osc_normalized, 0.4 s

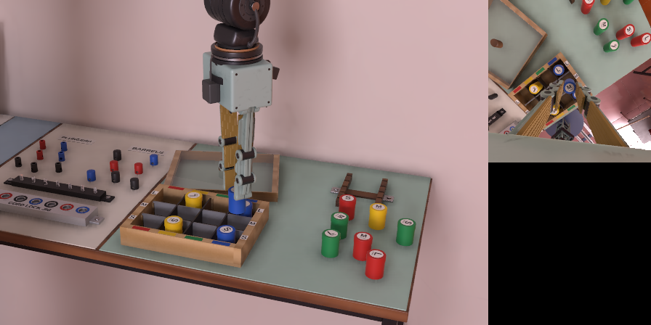R 520 399 125, 2 -1 -100, 57 -82 2, 33. Base. Camera 677 -787 740, -11 89 -43, 99 13 2

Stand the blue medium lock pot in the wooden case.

[-0.013, 0.006, -0.031, 0.000, 0.000, 0.000, 0.65, 0.000, 0.000, 0.000]
